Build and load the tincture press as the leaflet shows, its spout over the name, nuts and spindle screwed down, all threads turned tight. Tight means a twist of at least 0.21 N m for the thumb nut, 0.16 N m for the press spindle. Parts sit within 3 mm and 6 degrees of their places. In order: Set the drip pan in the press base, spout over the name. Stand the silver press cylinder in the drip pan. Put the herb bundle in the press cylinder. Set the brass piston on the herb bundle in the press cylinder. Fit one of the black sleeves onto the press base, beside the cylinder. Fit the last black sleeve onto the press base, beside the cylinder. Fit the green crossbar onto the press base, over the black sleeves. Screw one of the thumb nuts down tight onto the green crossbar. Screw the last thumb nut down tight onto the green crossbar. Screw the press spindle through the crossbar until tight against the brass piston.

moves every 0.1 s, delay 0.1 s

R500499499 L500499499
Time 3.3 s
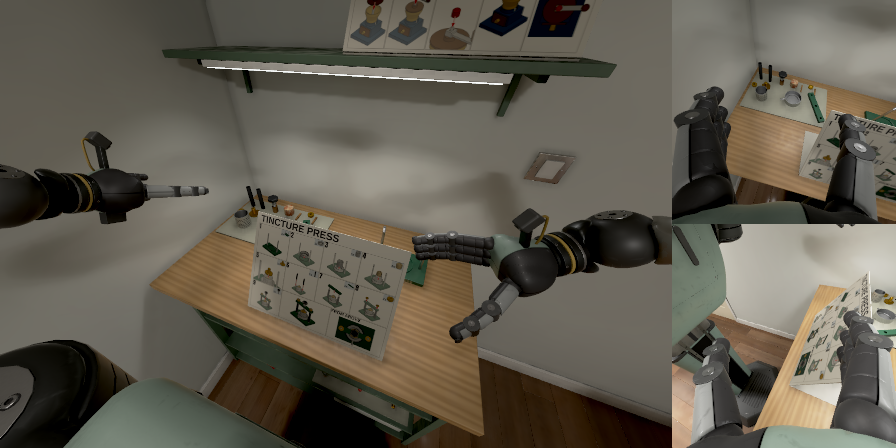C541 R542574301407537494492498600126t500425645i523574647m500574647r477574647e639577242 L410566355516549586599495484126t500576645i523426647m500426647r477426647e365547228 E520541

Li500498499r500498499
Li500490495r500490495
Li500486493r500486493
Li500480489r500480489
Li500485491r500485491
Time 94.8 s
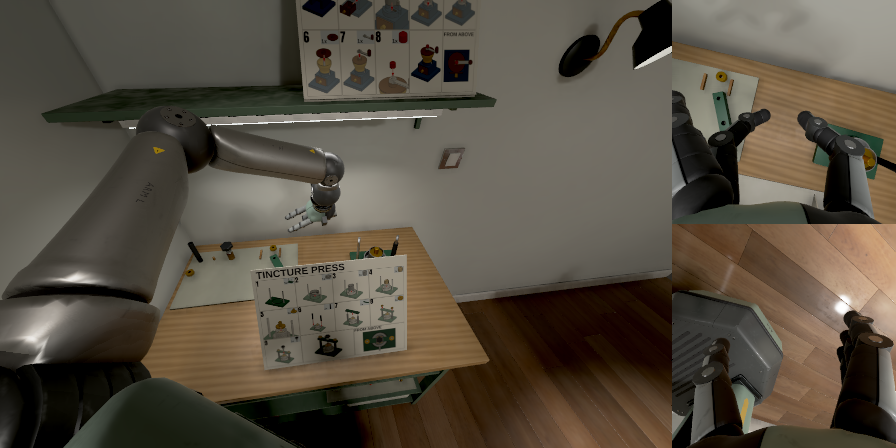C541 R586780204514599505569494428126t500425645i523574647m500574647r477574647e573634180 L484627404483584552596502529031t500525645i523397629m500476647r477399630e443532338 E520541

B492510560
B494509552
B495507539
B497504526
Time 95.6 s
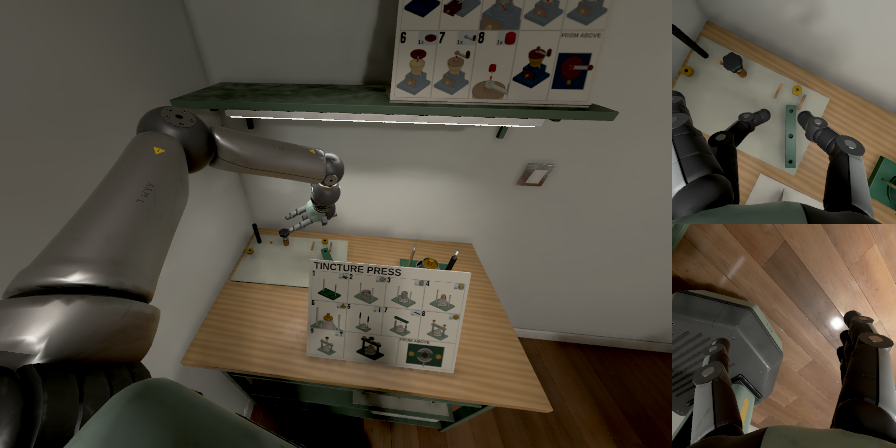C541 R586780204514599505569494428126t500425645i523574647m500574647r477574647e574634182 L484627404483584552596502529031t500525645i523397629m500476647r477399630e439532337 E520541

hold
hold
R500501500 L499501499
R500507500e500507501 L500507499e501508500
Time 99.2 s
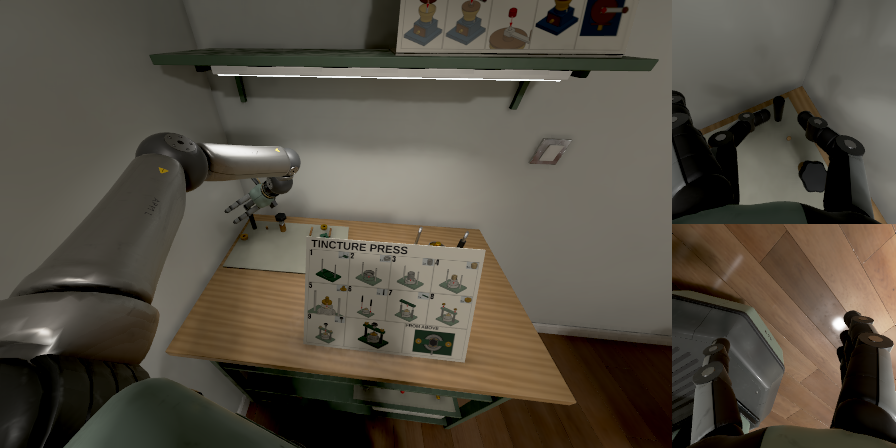C541 R586779204514599505569494428126t500425645i523574647m500574647r477574647e574634182 L422624423439566544558500582031t500525645i523397629m500476647r477399630e432542337 E520541

hold
hold
L498502499
L495506500
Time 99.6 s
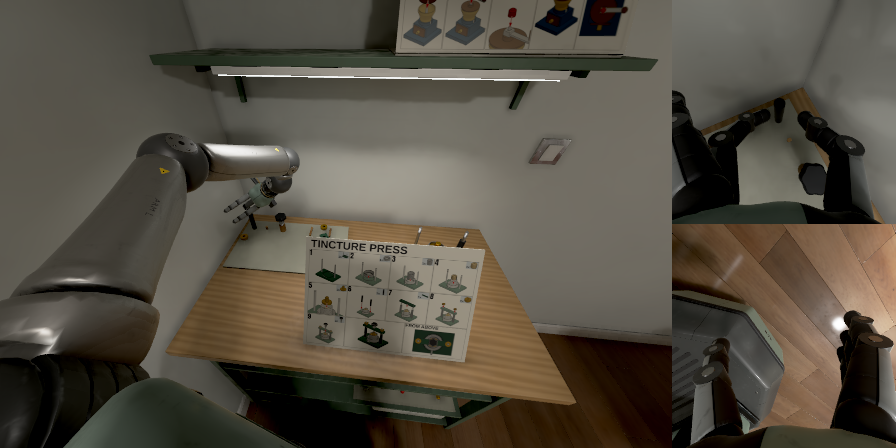C541 R586780204514599505569494428126t500425645i523574647m500574647r477574647e574634182 L421623424438566543557500582031t500525645i523397629m500476647r477399630e432542338 E520541

L492512501e497512501
L489517502e494518501
L488518503e495518501
L488517504e498516501
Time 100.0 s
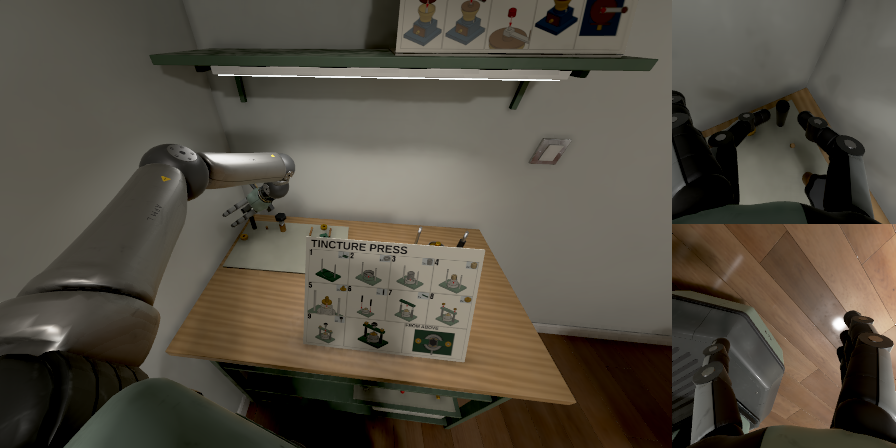C541 R586779204514599505570494428126t500425645i523574647m500574647r477574647e574634182 L417630425438566543557500582031t500525645i523397629m500476647r477399630e431546338 E520541

L492513504e500514502
L495508502e500510501
Le499506501
hold
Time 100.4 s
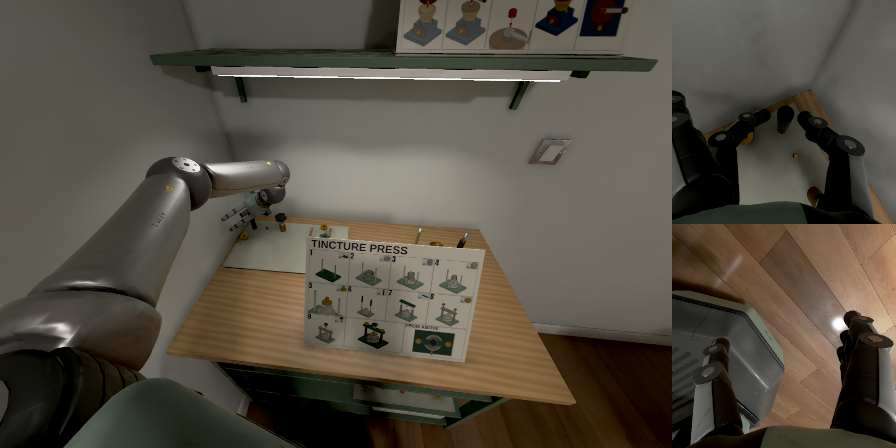C541 R586780204514599505569493428126t500425645i523574647m500574647r477574647e574634182 L414635427438566543557500582031t500525645i523397629m500476647r477399630e430552338 E520541

L500498499
hold
Lt500498500m500502500
L500500499t500494500m500505500
hold
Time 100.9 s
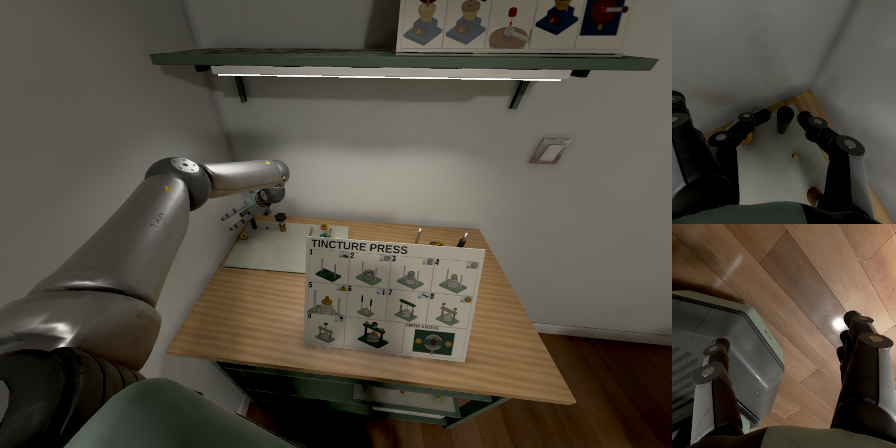C541 R586779204514599505569494428126t500425645i523574647m500574647r477574647e574634181 L414635427438566543557500582030t500525645i523397629m500477647r477399630e429552338 E520541

Lt500494500m500505500
L500499499t500494500m500505500
Lt500494500m500505500
Lt500494500m500505500
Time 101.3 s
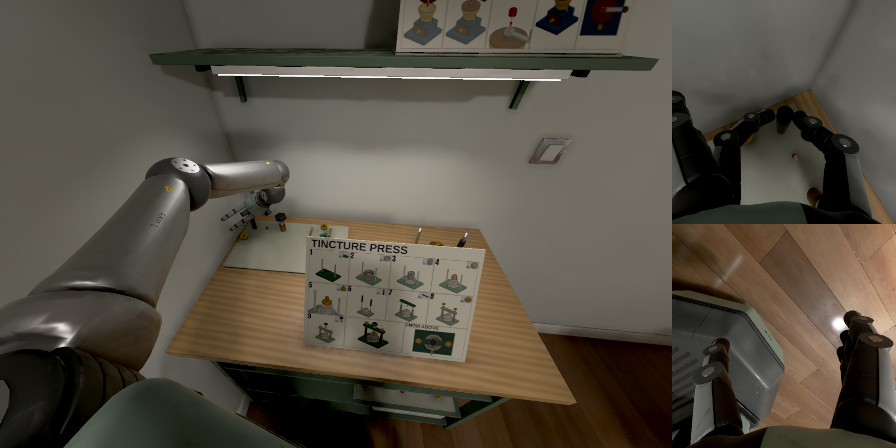C541 R586779204514599505569494428126t500425645i523574647m500574647r477574647e574634181 L414635427438566543557500582018t500518645i523397629m500483647r477399630e429553338 E520541

Lt500498499m500503499r500499499
Lt500494497i500503503m500511495r500501500
Lt500489495i500506505m500518492r500504503
Lt500488494i500506505m500519491r500506505
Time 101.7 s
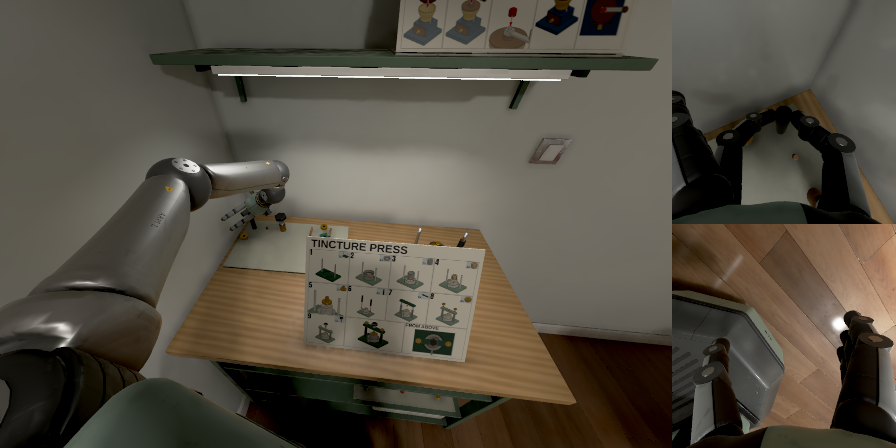C541 R586779204514599505569494428126t500425645i523574647m500574647r477574647e574634181 L414635427438566543557500582014t500516645i523398629m500484647r477400631e430553338 E520541

L500497499t500487495i500506505m500519492r500505504
L500494498t500488495i500506505r500504503
L500489498i500507505r500504502
L501485497500501500500i500507505r500503502
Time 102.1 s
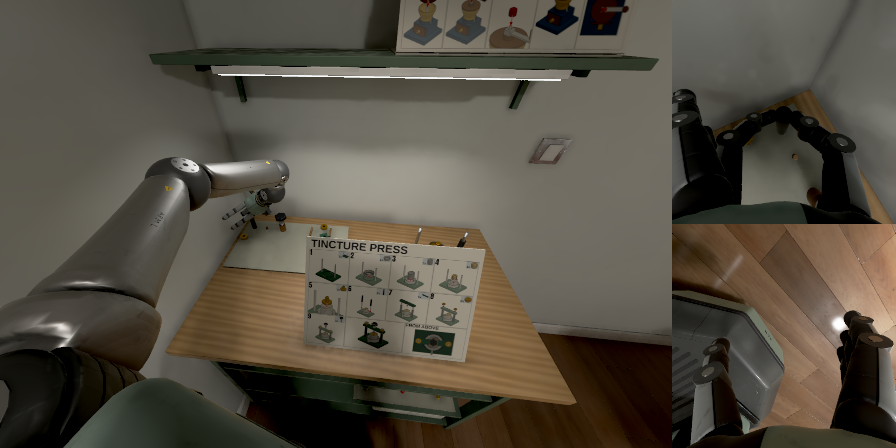C541 R586779204514599505569494428126t500425645i523574647m500574647r477574647e574634181 L414634427438566543557500582012t500515644i523405635m500485646r477407638e429552338 E520541

L505480494500503500500
L509475490500505500500i500505503r500505503
L515471485500509500500i500503502r500504502
L521469481500512500500
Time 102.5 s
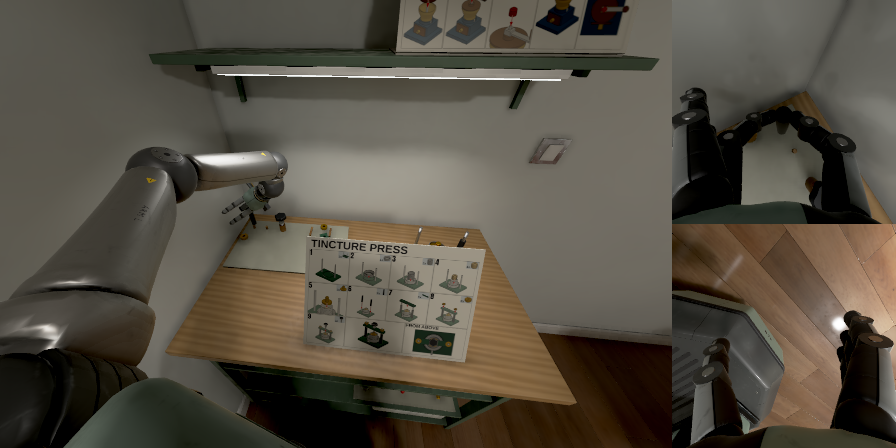C541 R586779204514599505569494428126t500425645i523574647m500574647r477574647e574634181 L416626425440566546561500579012t500515644i523412640m500485646r477411640e424546336 E520541

L529470478500515500500i500502501r500503502
L536473476499518500500i500501500r500504502
L543476477499521500500
L547480479500522500500i500502501r500502501e488485491
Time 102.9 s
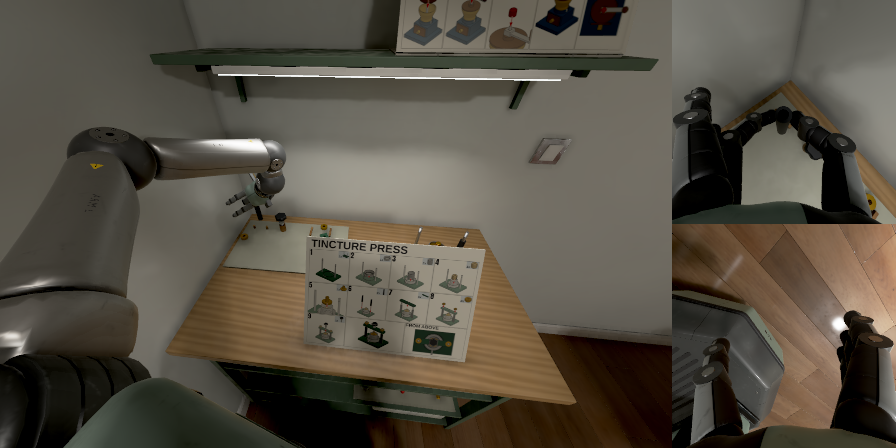C541 R586779204514599505569494428126t500425645i523574647m500574647r477574647e574634182 L429614417452566558577500564012t500515644i523415642m500485646r477416643e413537331 E520541

L551484482500523500500i500504502r500502501
L553486484500523500500
L554487485500523500500
L555487485500524500500i500503501
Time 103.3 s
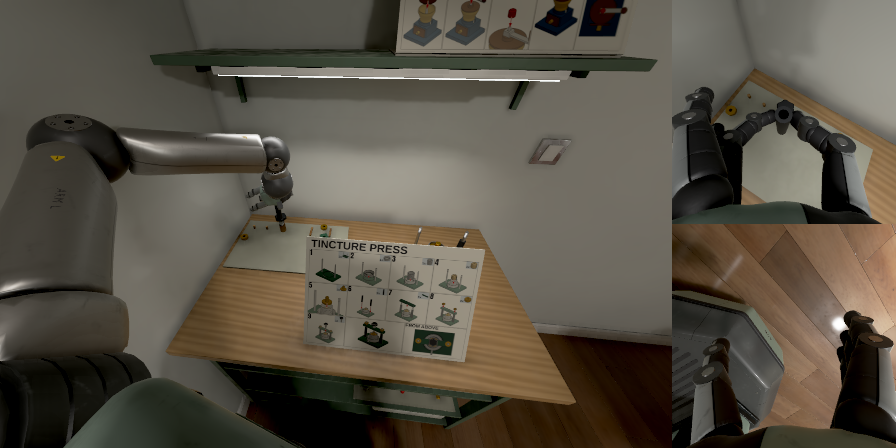C541 R586780204514599505569494428126t500425645i523574647m500574647r477574647e574634182 L451607409474566571594500534012t500515644i523418643m500485646r477419644e409532328 E520541

L555487485499524500500
L554487486499524499500i500503501r500501500e501495499
L555487486500524499500e502494499
L554488486501524500500e503495500
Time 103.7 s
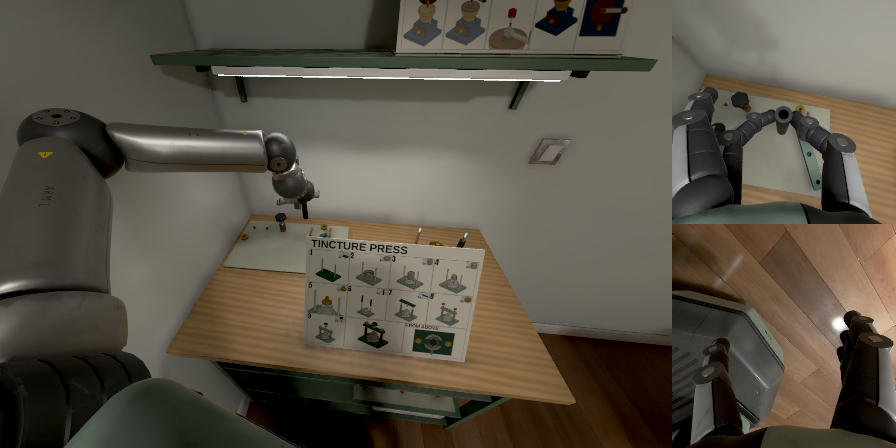C541 R586780204514599505569494428126t500425645i523574647m500574647r477574647e574634182 L473602404497566575600501503012t500515644i523421644m500485646r477420644e409530327 E520541

L554488486500524500500r500502501
L554487486500523499500
L554487486500523499500
L554488486500524499500
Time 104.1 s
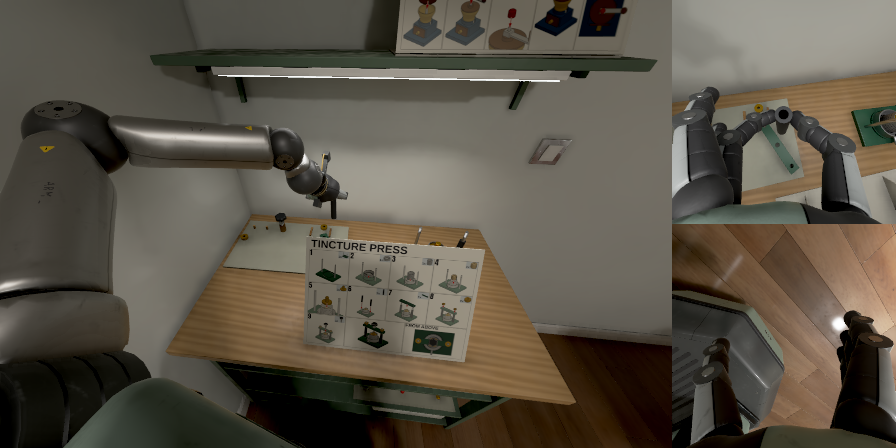C541 R586780204514599505569494428126t500425645i523574647m500574647r477574647e574634182 L501597398527566570593501463012t500515644i523422645m500485646r477422645e412528328 E520541

L554487487500524500500e517496506
L554487487500523500500e521494506
L555487487500524499500
L554489487500524499500
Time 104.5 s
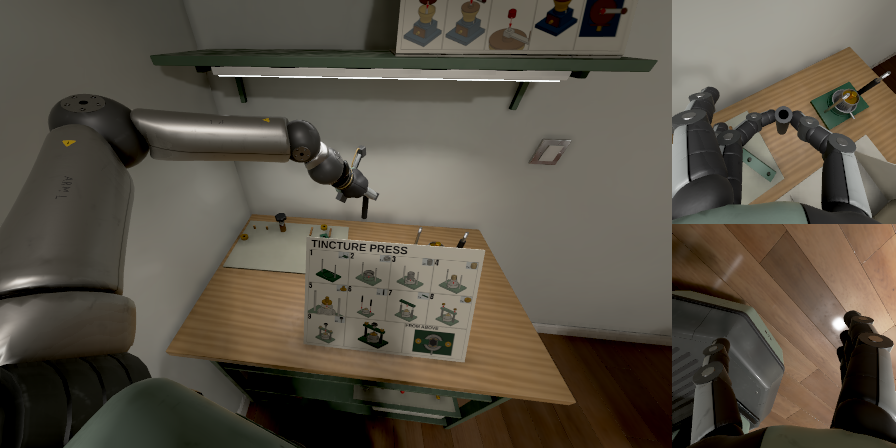C541 R586780204514599505570494428126t500425645i523574647m500574647r477574647e574634182 L526592392550566556574501433012t500515644i523422645m500485646r477423646e420527331 E520541

L552493486500523499500
L551498486500522499500
L547502487500520500500
L541505487500518500500
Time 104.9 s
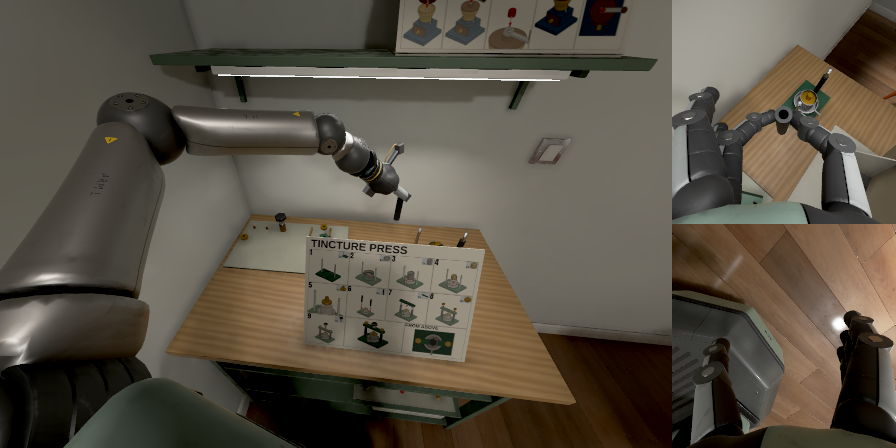C541 R586779204514599505569494428126t500425645i523574647m500574647r477574647e574634182 L550589387567566534546500411012t500515644i523422645m500485646r477423646e432527334 E520541

L532507489500515499500
L524508491501511499500
L515507493500507499500
L508504496500504500500
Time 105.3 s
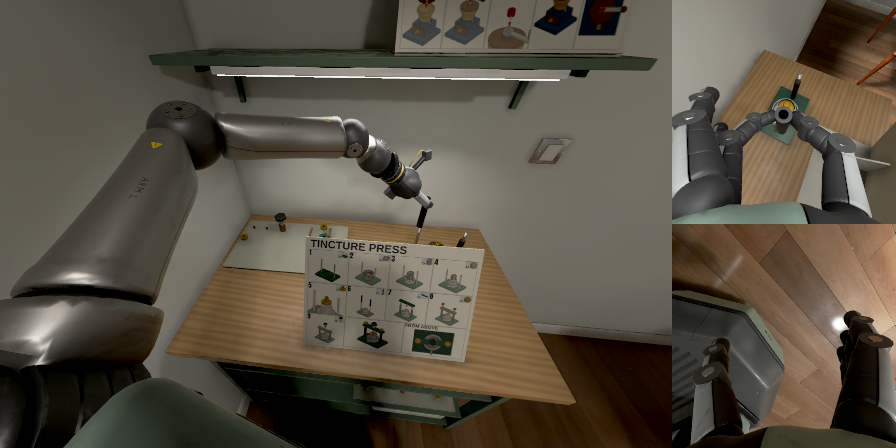C541 R586780204514599505570494428126t500425645i523574647m500574647r477574647e573634182 L565592382573566518524500403012t500515644i523422645m500485646r477423646e444530337 E520541

L503502498500502500500
hold
hold
hold
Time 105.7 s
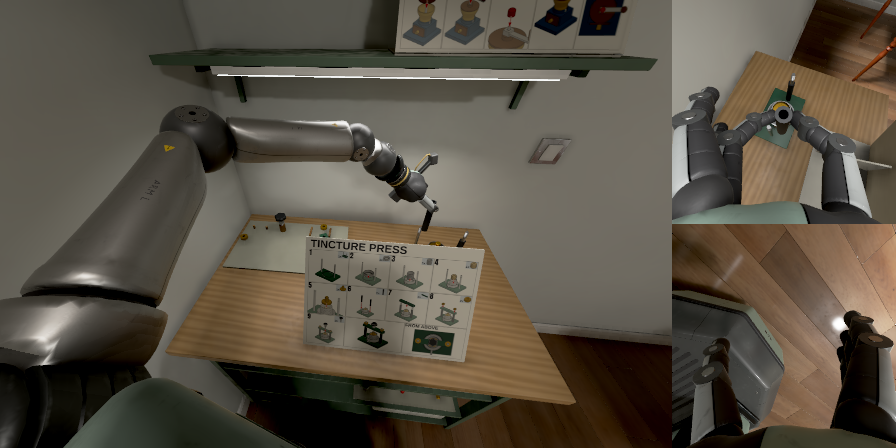C541 R586780204514599505569494428126t500425645i523574647m500574647r477574647e573634182 L568594381574566515520500402012t500515644i523422645m500485646r477423646e447532337 E520541

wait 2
L498498500
hold
L498499499
hold
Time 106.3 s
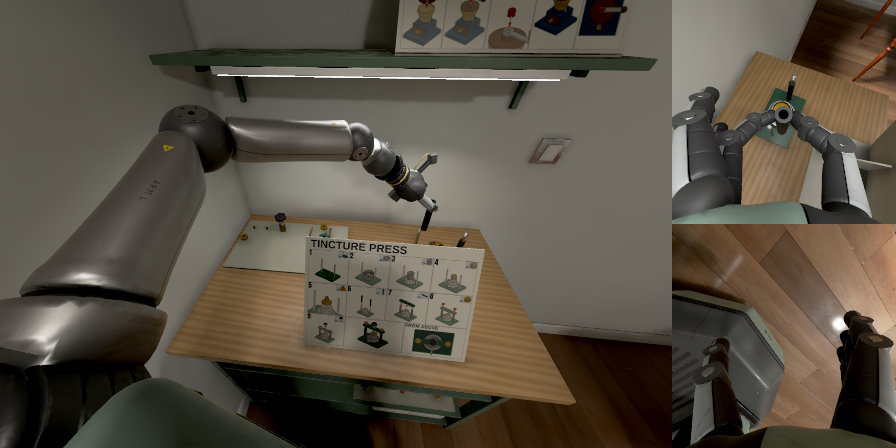C541 R586780204514599505570494428126t500425645i523574647m500574647r477574647e573634182 L568594381574566515520500402012t500515644i523422645m500485646r477423646e447532337 E520541

hold
hold
L500500500
L500500502
L500500503501500500500e504496499
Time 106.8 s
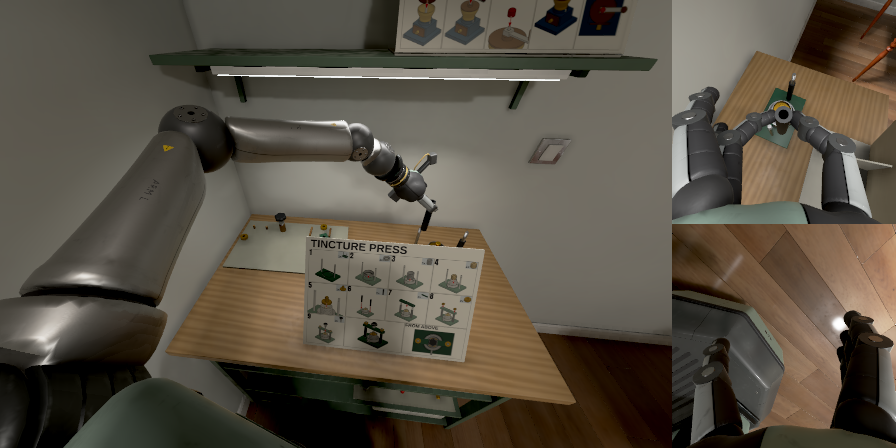C541 R586780204514599505569494428126t500425645i523574647m500574647r477574647e573634182 L568594381574566515520500402012t500515644i523422645m500485646r477423646e447532337 E520541

L499501504e505495499
L500500504e505496499
L500501504e505497499
L500500504501500500500
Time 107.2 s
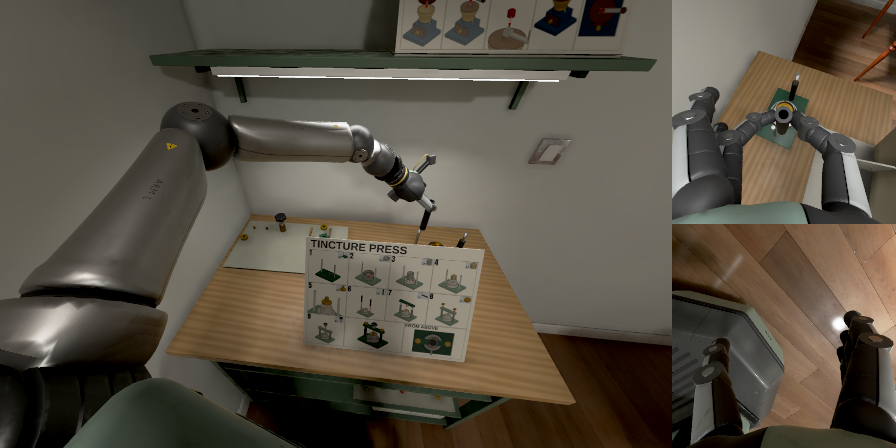C541 R586780204514599505569494428126t500425645i523574647m500574647r477574647e573634182 L568595383573566516520501402012t500515644i523422645m500485646r477423646e448530337 E520541

L499501504
L499500504
L500501504
L500501504
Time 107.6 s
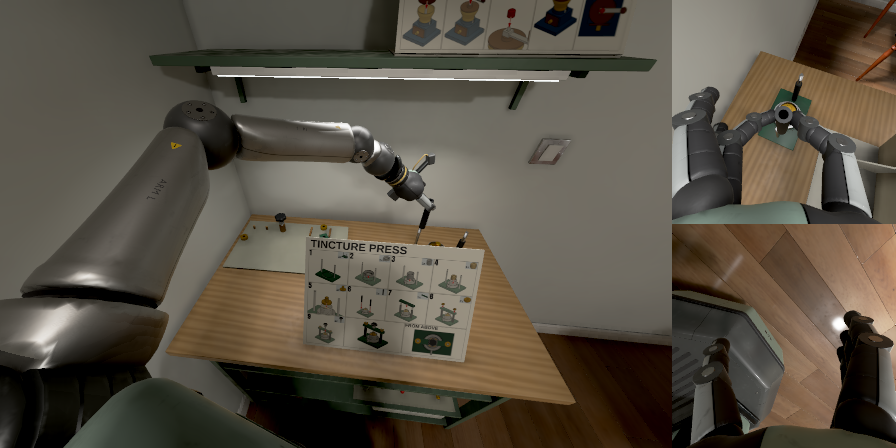C541 R586780204514599505570494428126t500425645i523574647m500574647r477574647e573634182 L568596385573566516520501402012t500515644i523422645m500485646r477423646e449530337 E520541

L500501504501500500500
L499502502
L499504500
L499505499
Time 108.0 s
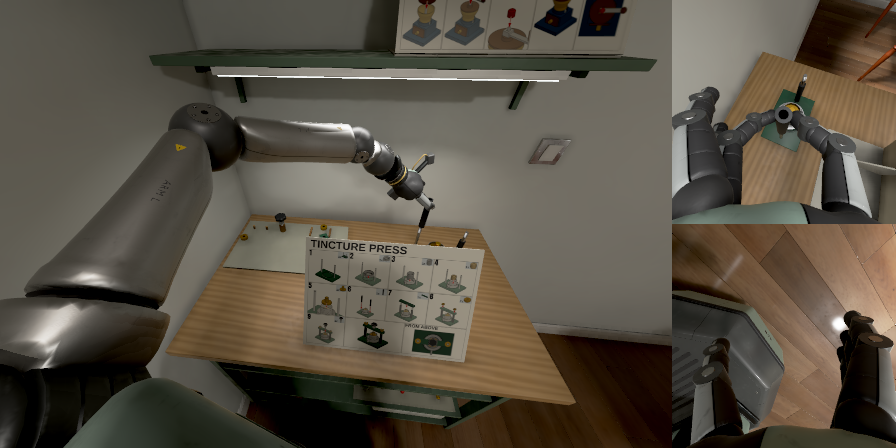C541 R586780204514599505569494428126t500425645i523574647m500574647r477574647e573634182 L568596387573566517520502402012t500515644i523422645m500485646r477423646e451531337 E520541

L499505499
L499504499
L499504499
L499503499t500489496m500520491
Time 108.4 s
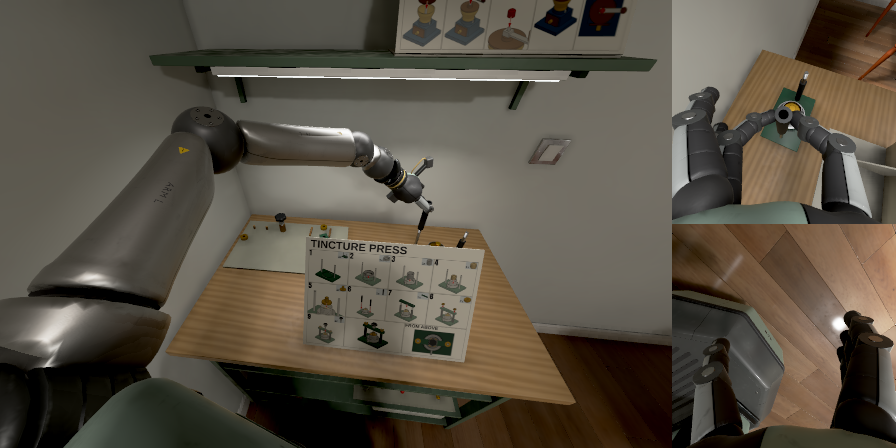C541 R586780204514599505569494428126t500425645i523574647m500574647r477574647e573634182 L568599387573566517520502402012t500515644i523422645m500485646r477423646e451532337 E520541

L499502499
L499501499
hold
hold
